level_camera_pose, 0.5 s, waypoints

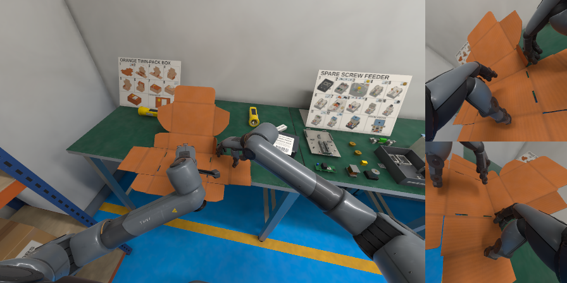R 62 516 445, -10 100 0, -69 -7 72, 64, tips 17 6 124, 27 87 125, 6 87 124, -16 87 121. L -88 486 394, -8 95 30, 15 31 -94, 96, tips 17 9 123, 29 -103 124, 6 -106 125, -18 -105 121. Base. Head 9 43. Camera 1354, 0 68 73, 100 0 0
R515629361490600500431493572064t500500500i500500500m500500500r500500500 L478622348492595530515531406096t500500500i500500500m500500500r500500500 B500500500 E500500

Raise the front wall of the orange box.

R515629361491600500431493572065 L466621356496599514462511408071t500488501i499513500m500516500r501515500 E501500
